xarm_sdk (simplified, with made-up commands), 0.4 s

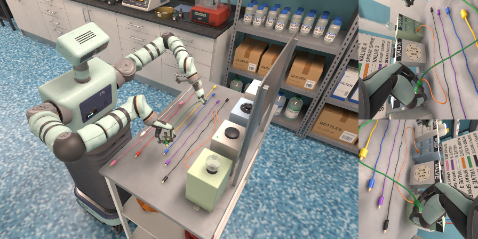R 518 2 138, 34 -35 -87, 71 71 0, 3, tips 15 28 91, 15 49 91, 5 38 52. L 516 334 137, 33 35 -88, -72 70 1, 3, tips 15 -27 90, 15 -49 91, 5 -38 53. Base. Camera 892 -504 864, -39 62 -68, 84 54 1
right.set_servo_cartesian([517.7, 2.2, 137.8, -179.8, 29.2, 135.2])
right.set_gripper_position(36)
right.move_thumb(14.6, 27.6, 90.7)
right.move_index(15.3, 48.8, 91.4)
right.move_middle(5.1, 38.3, 52.1)
left.set_servo_cartesian([515.6, 334.1, 136.8, 179.2, 28.9, -134.7])
left.set_gripper_position(36)
left.move_thumb(15.2, -27.3, 90.1)
left.move_index(15.3, -48.9, 91.1)
left.move_middle(5.2, -37.6, 52.9)
base.move(0.0, 0.0, 0.0)

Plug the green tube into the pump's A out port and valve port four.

right.set_servo_cartesian([517.5, -2.4, 137.3, -179.9, 29.0, 135.1])
right.set_gripper_position(0)
right.move_thumb(14.6, 32.8, 87.7)
right.move_index(16.2, 43.8, 89.1)
right.move_middle(5.1, 37.9, 52.5)
left.set_servo_cartesian([515.6, 329.5, 138.0, 179.0, 29.1, -134.8])
left.set_gripper_position(0)
left.move_thumb(15.3, -31.5, 88.0)
left.move_index(15.8, -45.0, 89.2)
left.move_middle(5.2, -37.1, 53.6)
base.move(1.3, 25.2, 0.0)
